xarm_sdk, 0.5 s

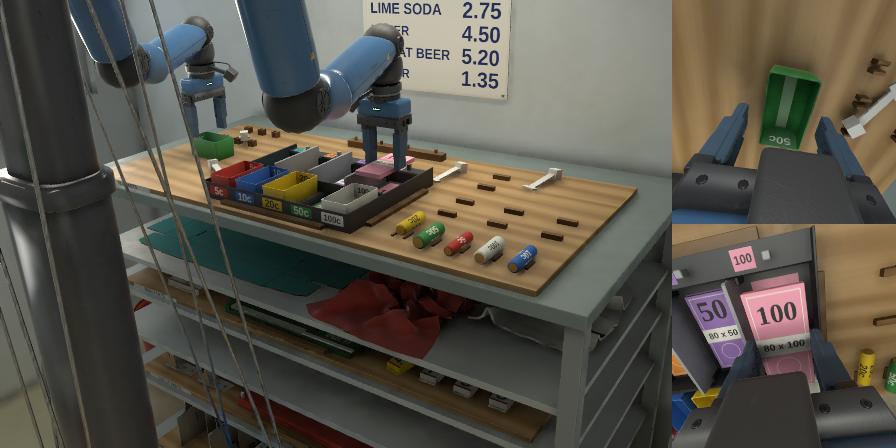R 489 -144 89, 0 0 -100, 0 -100 0, 57. L 512 388 85, 0 0 -100, 100 -3 0, 78. Base. Camera -600 -883 514, 72 58 -39, 61 -79 -5
right.set_servo_cartesian([488.9, -143.6, 89.0, 179.9, 0.0, 0.0])
right.set_gripper_position(514)
left.set_servo_cartesian([512.1, 387.9, 84.7, -179.7, 0.1, 88.5])
left.set_gripper_position(705)
base.move(0.0, 0.0, 0.0)

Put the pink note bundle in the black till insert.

right.set_servo_cartesian([489.1, -144.2, 52.5, 179.9, -0.1, 0.0])
right.set_gripper_position(425)
left.set_servo_cartesian([515.3, 384.8, 57.6, -179.7, 0.1, 88.1])
base.move(0.1, 0.1, 0.0)
